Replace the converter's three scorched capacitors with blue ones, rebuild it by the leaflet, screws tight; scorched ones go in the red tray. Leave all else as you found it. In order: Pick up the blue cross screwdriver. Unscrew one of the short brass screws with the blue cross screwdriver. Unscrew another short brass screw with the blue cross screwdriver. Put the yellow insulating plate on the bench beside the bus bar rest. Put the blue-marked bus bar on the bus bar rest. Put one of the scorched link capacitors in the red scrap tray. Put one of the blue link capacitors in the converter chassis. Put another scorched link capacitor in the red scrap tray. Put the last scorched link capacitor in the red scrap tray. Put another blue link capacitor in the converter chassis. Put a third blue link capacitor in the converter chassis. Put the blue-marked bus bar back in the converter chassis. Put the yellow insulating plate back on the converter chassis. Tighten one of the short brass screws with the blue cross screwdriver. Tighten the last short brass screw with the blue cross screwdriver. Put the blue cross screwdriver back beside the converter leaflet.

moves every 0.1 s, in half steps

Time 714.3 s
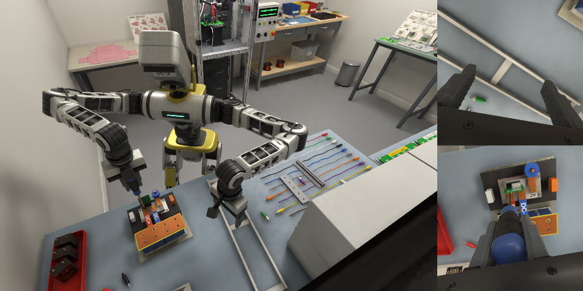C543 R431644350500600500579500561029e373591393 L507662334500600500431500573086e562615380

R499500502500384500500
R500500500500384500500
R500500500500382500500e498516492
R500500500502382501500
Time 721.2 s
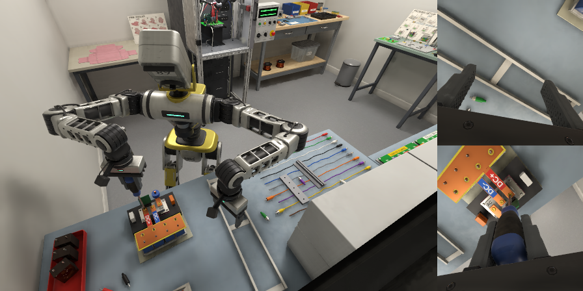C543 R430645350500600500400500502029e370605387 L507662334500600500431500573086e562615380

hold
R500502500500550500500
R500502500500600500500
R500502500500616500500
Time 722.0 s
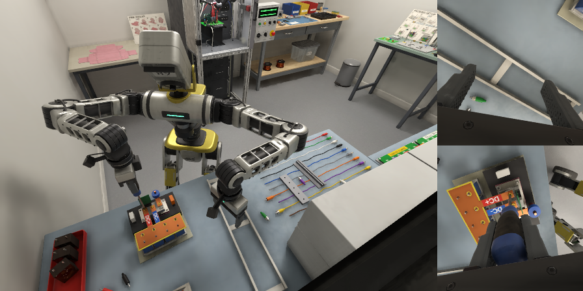C543 R430645350500600500471500596029e371600389 L507662334500600500431500573086e562615380

R502502501500616500500e502478508
R500502500500618500500
R500502500500616500500
R501502498500616500500
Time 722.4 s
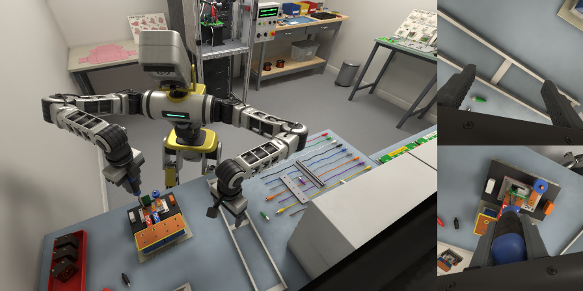C543 R430645350500600500555500583029e371595391 L507662334500600500431500573086e562615380

R501502498500618500500e505476510
R500502500500618500500
R500504500498616499500
R500504500500616500500
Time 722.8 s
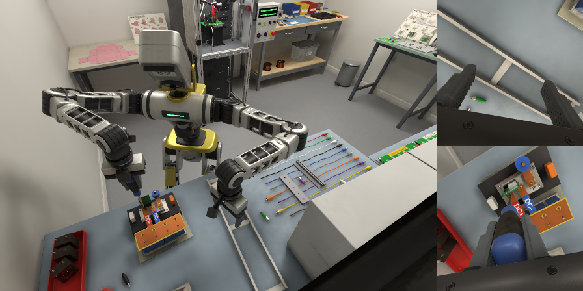C543 R430645350500600500600500509029e372590393 L507662334500600500431500573086e562615380

R501504498500616500500e512474512
R501504498500616500500
R501504498500618500500
R500504500500618500500
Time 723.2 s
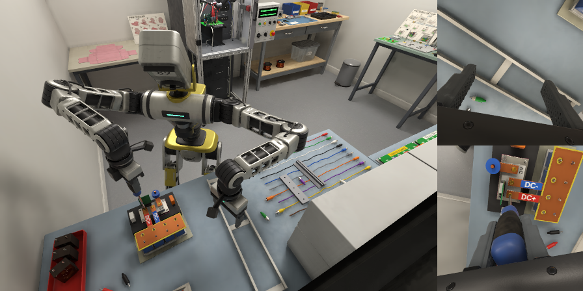C543 R430645350500600500570500429029e375585396 L507662334500600500431500573086e562615380

R500504500500616500500
R500504500500616500500e520470517
R500504500500608500500
R500504500500568500500
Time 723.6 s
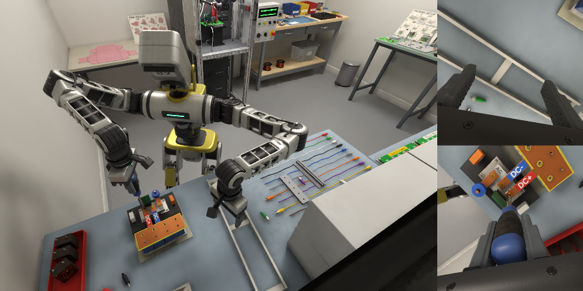C543 R430645350500600500491500400029e379579399 L507662334500600500431500573086e562615380

hold
hold
R500502500500500500500
hold
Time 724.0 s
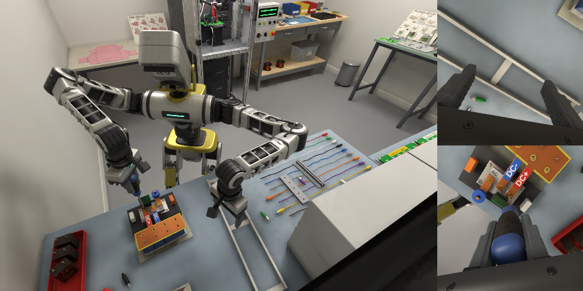C543 R430645350500600500480500402029e379578400 L507662334500600500431500573086e562615380

hold
R500498500500482500500
R501494498500462500500
R501492498500428500500
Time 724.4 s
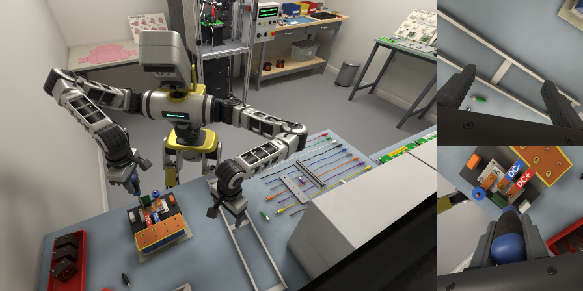C543 R430645350500600500494500400029e379579399 L507662334500600500431500573086e562615380

R500496500500398500500
R500498500500384500500
R500500500500382500500
R500500500500382500500
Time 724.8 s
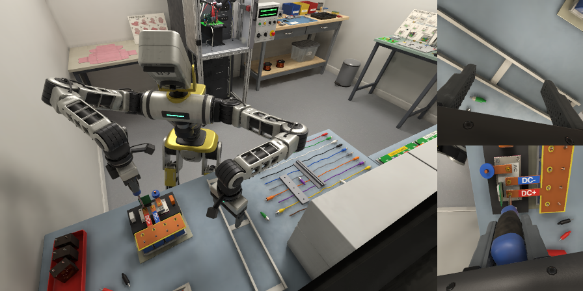C543 R430644350500600500561500421029e375585396 L507662334500600500431500573086e562615380

R500500500500382500500e490520489
R500500500500382500500
R502500501500382500500
R502500501500382500500
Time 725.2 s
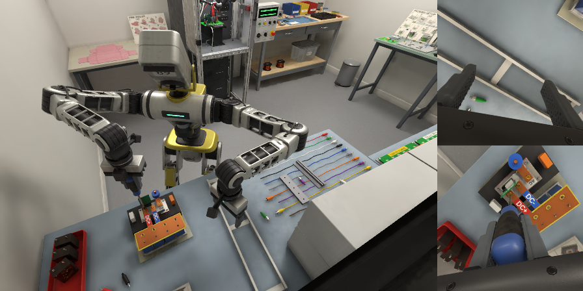C543 R431644350500600500600500510029e373590393 L507662334500600500431500573086e562615380

R500500500500382500500
R499500502500382500500
R499500502500382500500e495518492
R500498500500382500500
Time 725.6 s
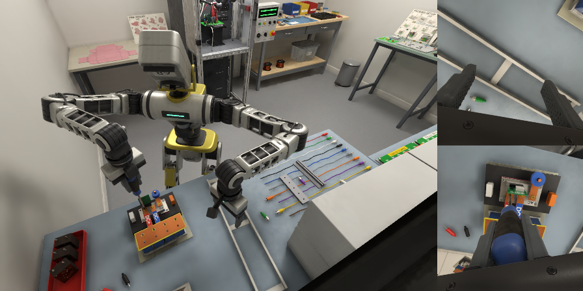C543 R430644350500600500554500584029e371595391 L507662334500600500431500573086e562615380

R500498500500382500500
R500500500500382500500
R500502500500382500500e499516495
R500500500502382501500
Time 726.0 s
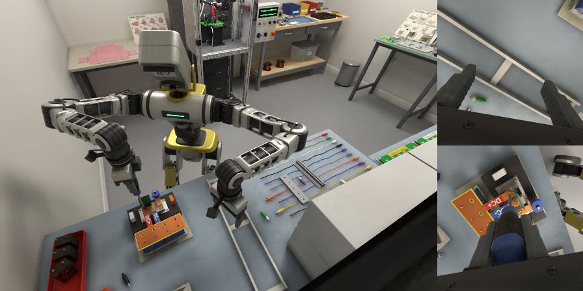C543 R430644350500600500468500595029e370600389 L507662334500600500431500573086e562615380

R498498499502382501500
R500500500500382500500
R500502500500386500500
R500506500500404500500e498512496
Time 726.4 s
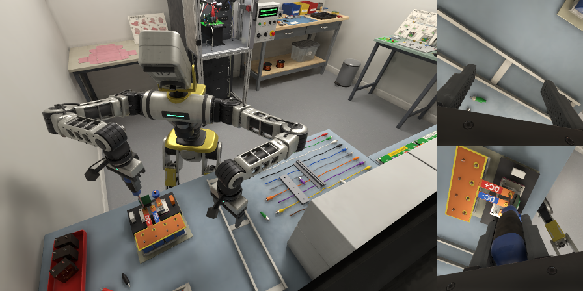C543 R430644350500600500406500535029e370604388 L507662334500600500431500573086e562615380

R500508500500428500500
R500506500500460500500
hold
R500502500500498500500
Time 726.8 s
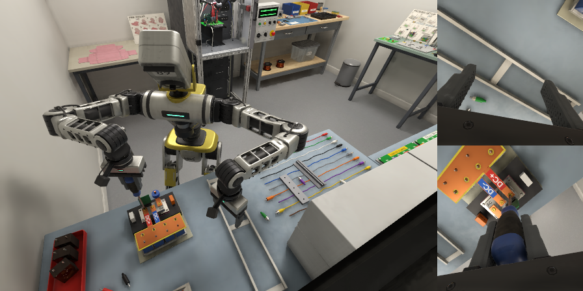C543 R430645350500600500400500502029e370605387 L507662334500600500431500573086e562615380

hold
R500502500500508500500
R500502500500550500500
R500504500500594500500
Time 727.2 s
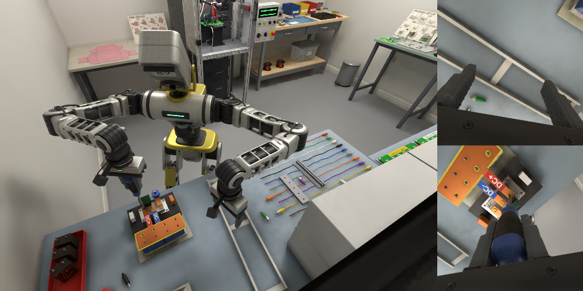C543 R430645350500600500402500517029e370605387 L507662334500600500431500573086e562615380

R500502500500614500500
R500502500500618500500e500480507
R500502500500618500500
R500504500500616500500
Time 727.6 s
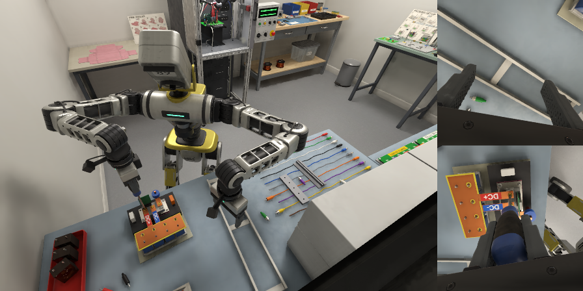C543 R430645350500600500441500581029e370601389 L507662334500600500431500573086e562615380

R500504500500616500500
R500504500500616500500e501478510
R502504501500616500500
R502504501500618500500
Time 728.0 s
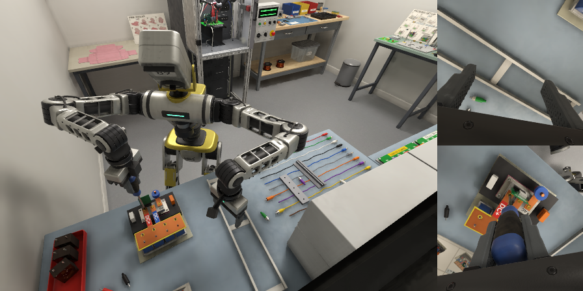C543 R430645350500600500536500593029e371597390 L507662334500600500431500573086e562615380

R503504499500618500500
R501504498500616500500
R501504498500616500500e505476510
R500504500500616500500
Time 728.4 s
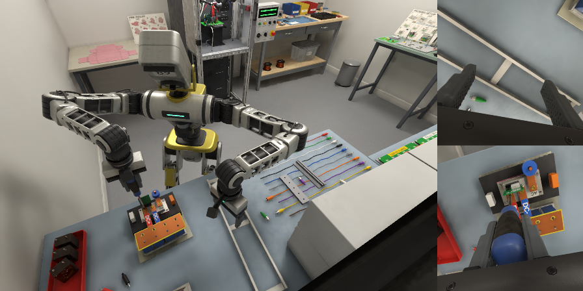C543 R430645350500600500591500541029e372592392 L507662334500600500431500573086e562615380

R500504500498616499500
R501504498500618500500
R501504498500618500500e513474513
R501504498500616500500
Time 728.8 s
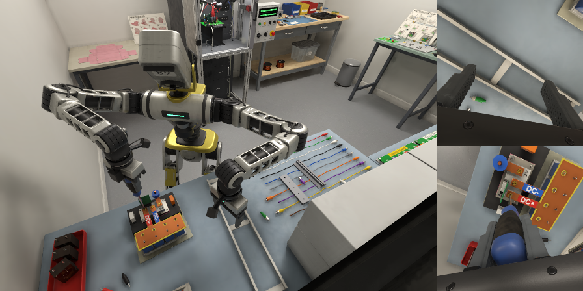C543 R430645350500600500584500446029e374587395 L507662334500600500431500573086e562615380

R500504500499616502500
R501504498500616500500
R500504500500616500500
R500504500500610500500
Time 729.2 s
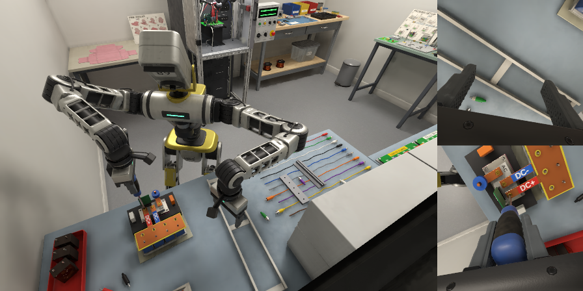C543 R430645350500600500522500402029e377582397 L507662334500600500431500573086e562615380

R500504500500568500500
R500504500500524500500
hold
hold
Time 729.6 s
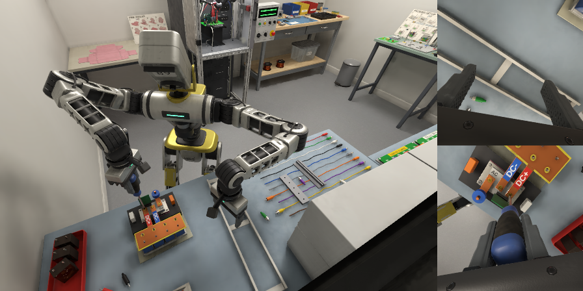C543 R430645350500600500480500402029e378580399 L507662334500600500431500573086e562615380

R500498500500482500500e502496501
R500494500500460500500
R500492500500428500500
R500496500500398500500
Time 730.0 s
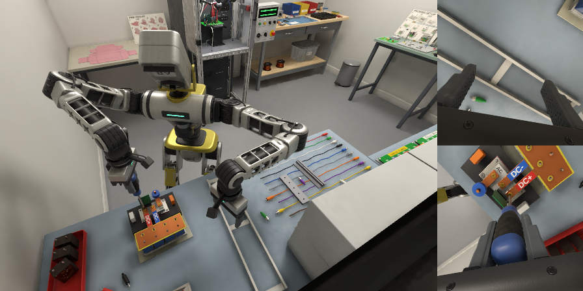C543 R430645350500600500501500400029e377581398 L507662334500600500431500573086e562615380

R501500498500384500500
R501500498500382500500
R502498501500382500500
R499498502500384500500
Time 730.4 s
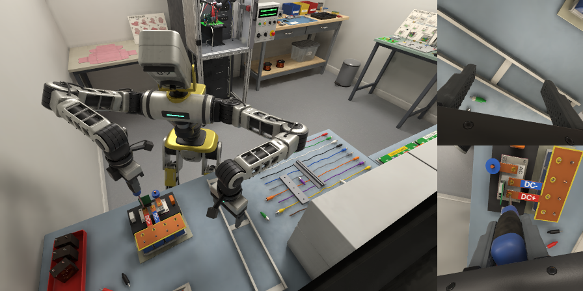C543 R431644350500600500584500446029e374587394 L507662334500600500431500573086e562615380

R500500500500384500500e491520492
R500500500500382500500
R502500501500382500500
R499500502500382500500
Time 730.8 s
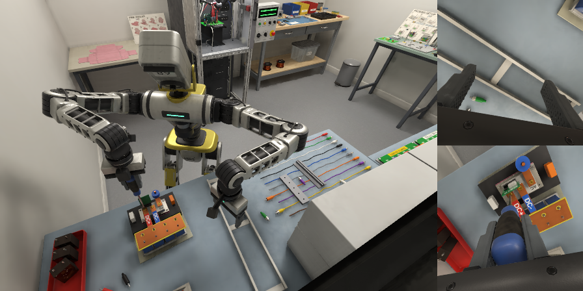C543 R431644350500600500595500531029e372592392 L507662334500600500431500573086e562615380

R500500500500382500500
R500500500500382500500e495518492
R500500500500382500500
R500500500500382500500
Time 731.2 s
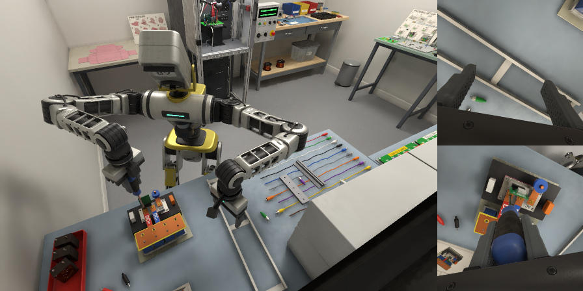C543 R430644350500600500535500594029e371597390 L507662334500600500431500573086e562615380

R500500500502382501500
R500500500502382501500e499516495
R500500500500382500500
R500500500500382500500
